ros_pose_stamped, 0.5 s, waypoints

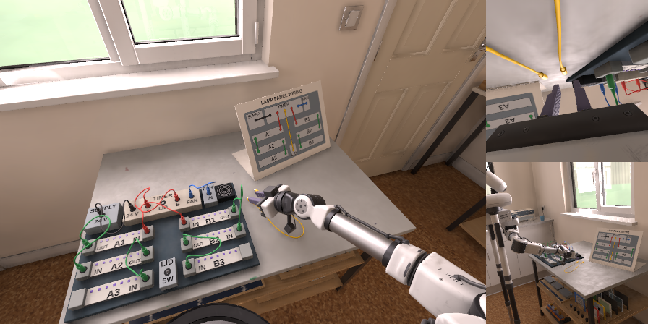R 680 -194 49, 71 41 -57, -49 87 0, 26. Base. Camera 249 -23 656, 70 -20 -69, -28 -96 0
pose: {position: {x: 0.6801, y: -0.1935, z: 0.0490}, orientation: {x: -0.226, y: 0.857, z: 0.120, w: 0.448}}
gripper: {position: 0.0256}
base: {forward: 0.0000, left: 0.0000, turn_left: 0.000}

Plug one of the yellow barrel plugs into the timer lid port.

pose: {position: {x: 0.6953, y: -0.1856, z: 0.0117}, orientation: {x: -0.218, y: 0.859, z: 0.115, w: 0.449}}
